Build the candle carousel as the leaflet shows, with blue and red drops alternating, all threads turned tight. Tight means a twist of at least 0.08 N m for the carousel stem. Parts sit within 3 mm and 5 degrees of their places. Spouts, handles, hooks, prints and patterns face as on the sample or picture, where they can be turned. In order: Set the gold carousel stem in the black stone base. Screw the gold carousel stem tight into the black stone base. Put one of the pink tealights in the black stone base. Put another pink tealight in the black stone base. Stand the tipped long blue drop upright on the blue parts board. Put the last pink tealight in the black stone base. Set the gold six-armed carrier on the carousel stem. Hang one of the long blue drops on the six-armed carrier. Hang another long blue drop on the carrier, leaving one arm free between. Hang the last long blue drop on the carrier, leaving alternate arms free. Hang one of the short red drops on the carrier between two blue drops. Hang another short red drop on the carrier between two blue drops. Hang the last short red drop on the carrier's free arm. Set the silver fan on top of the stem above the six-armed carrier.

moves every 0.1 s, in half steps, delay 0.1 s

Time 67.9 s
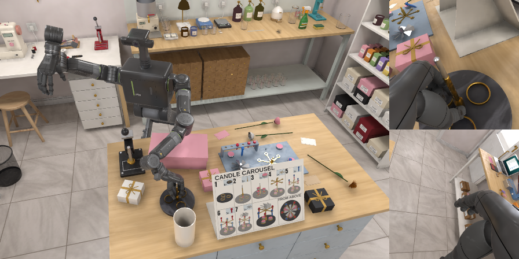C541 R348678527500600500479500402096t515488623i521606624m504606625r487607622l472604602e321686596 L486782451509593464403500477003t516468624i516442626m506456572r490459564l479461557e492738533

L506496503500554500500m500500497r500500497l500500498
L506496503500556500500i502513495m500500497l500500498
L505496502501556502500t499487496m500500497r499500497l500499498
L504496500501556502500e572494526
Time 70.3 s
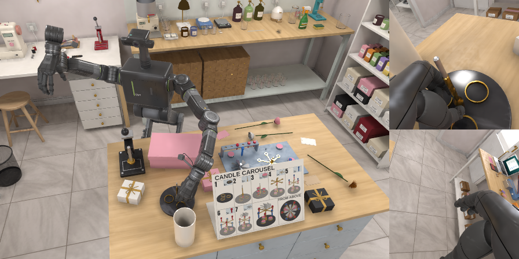C541 R348678527500600500479500402096t515488623i521606624m504606625r487607622l472604602e321686596 L487782449465593513534500594003t515468624i516441626m507456565r490458558l479459553e525741542

hold
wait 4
L497496504500498500500t500495499i501505499
Lt500499500i500501500
Lt500501500i500499500
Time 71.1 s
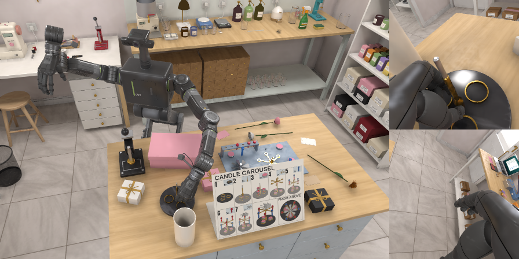C541 R348678527500600500479500402096t515488623i521606624m504606625r487607622l472604602e321686596 L487782449465593513534500594004t515468624i516441626m507456565r490458559l478459553e525741542

L499498503500496500500t500502500i500499500
L499498503500482500500t500502500i500498500
L500498504500466500500t501502500i500498500
L499496507500450500500t500505500i499493500m500500502r500500502l500501501
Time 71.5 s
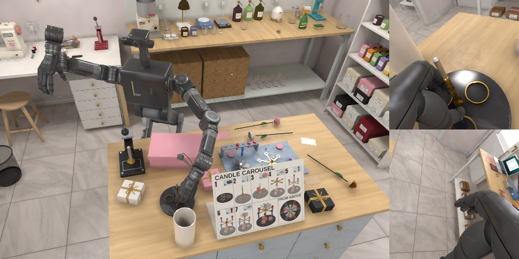C541 R348678527500600500479500402096t515488623i521606624m504606625r487607622l472604602e321686596 L487782449464593511528500596007t514470624i516440626m507456565r490458559l478459553e526742543

L500498509500436500500t500504500i499494499m500499503r500502503l500502503
L500498509500430500500t500501500i499496499m500500504r501502504
L497496508500428500500m500499504r500502503l501501503
L497496506500424500500m500500502r500500502l501501503
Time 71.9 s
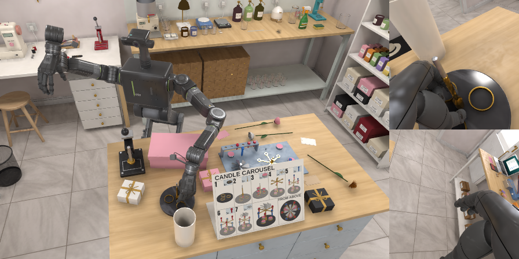C541 R348678527500600500479500402096t515488623i521606624m504606625r487607622l472604602e321686596 L487782450463593496487500599014t514474624i515434625m507456568r490460561l478461555e535740548

L497496506498418501500m500500502r500500502l501500502
L497498506498414501500m499500502r500500502l500500502
L495496507500412500500r500500502e439498462
L494496505500410500500m500500502e423494457
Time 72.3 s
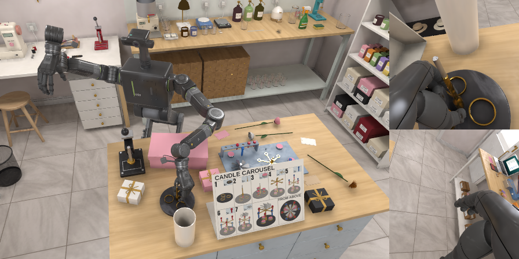C541 R348678527500600500479500402096t515488623i521606624m504606625r487607622l472604602e321686596 L487782450471593476435500576013t515472624i515433625m507456571r490460564l479461558e531740546

L494496505500410500500m500500502r500499501
L494500505502410499500
L493498504502412499500m500500501
L493498504503416501500
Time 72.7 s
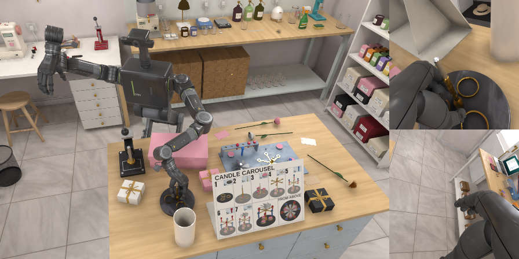C541 R348678527500600500479500402096t515488623i521606624m504606625r487607622l472604602e321686596 L487781451491592463403500523013t515472624i515433625m506456573r490460566l478461559e514740537

L494498505503430501500
L496500505500448500500
L498498505500472500500
L500498504500490500500
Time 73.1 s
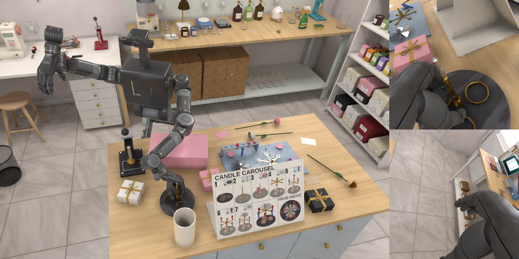C541 R347678527500600500479500402096t515488623i521606624m504606625r487607622l472604602e321686596 L486781451510593464404500473013t515472624i515433625m506456574r490460566l478461559e490738532

L504498503
hold
hold
hold
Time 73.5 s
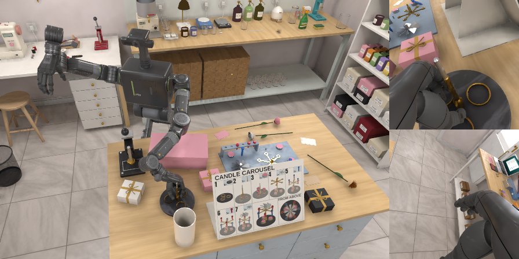C541 R348678527500600500479500402096t515488623i521606624m504606625r487607622l472604602e321686596 L486781451512593464405500469013t515472624i515433625m506456574r490460566l478461559e487738532

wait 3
L504500503t500495500i500504500
L504500503500498500500
Lt500495500i500504500
L502496504500502500500t501500500i500505500
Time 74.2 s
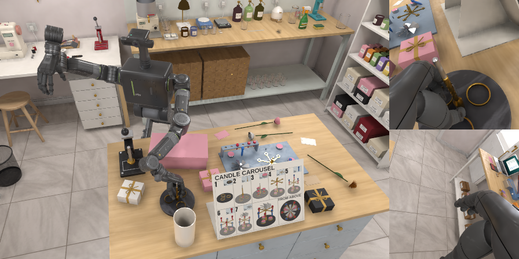C541 R348678527500600500479500402096t515488623i521606624m504606625r487607622l472604602e321686596 L486782451512593465405500468008t515470625i515436625m506456574r490460566l478461559e487738532

Lt500501500
L503498505500502500500i500505500
L501498506500510500500i501505500
L503498505500524500500i500505500
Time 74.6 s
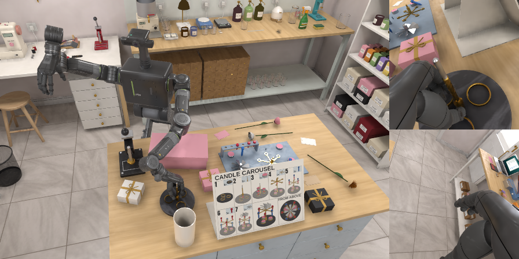C541 R348678527500600500479500402096t515488623i521606624m504606625r487607622l472604602e321686596 L486782451511593465405500469007t515470625i516440625m506456574r490460566l478461559e488738532

L505498504500538500500t500496499i500503499e577506509
L504498503500550500500t501492498i501506497m500500498r500500498l501500499
L504498503500556500500m500500497r500500497l501500497
L504498500500556500500i501506498
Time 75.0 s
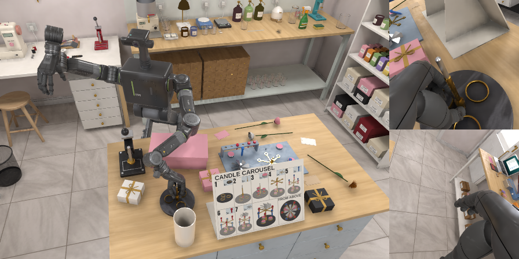C541 R348678527500600500479500402096t515488623i521606624m504606625r487607622l472604602e321686596 L487782451503593463400501494004t515469624i516442625m506456573r490460566l479461559e502739534

L504496500499556503500t500494499m500500497r500500497
L504496498499556503500i501507498m500500497r500500497l500499498
L504496498500556500500i501508498m500500497l500499498e561496527
L504496498500556500500m500500497r500499497l500499498
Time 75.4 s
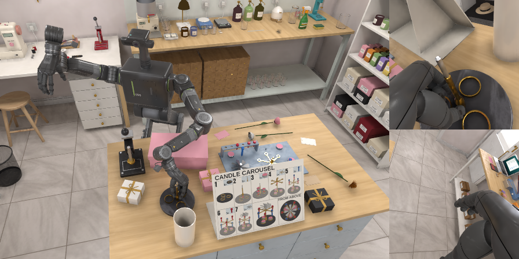C541 R348678527500600500479500402096t515488623i521606624m504606625r487607622l472604602e321686596 L487782451487593465406500534004t515467624i516442625m507456570r490460562l479461556e518741539

L503496496500556500500t500495499i501507498m500500497l500499498
L503496496498556501500
L503494496498556501500r499499499
L503496496500556500500e533494521
